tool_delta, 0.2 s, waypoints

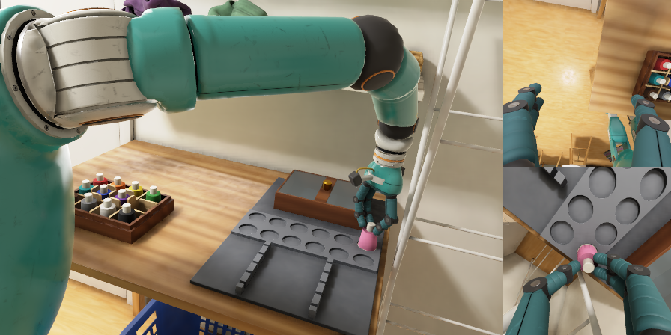R 297 428 773, -1 100 3, -41 -3 91, 18, tips 0 -18 146, 12 17 146, -12 17 146. L -580 288 956, 0 100 0, 96 0 -27, 126, tips 0 75 145, 12 -74 147, -12 -74 147. Base. Camera 498, 3 38 92, 100 -8 0

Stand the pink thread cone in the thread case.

R500500501500500500498t500502500i500499501m500499501 L500500500
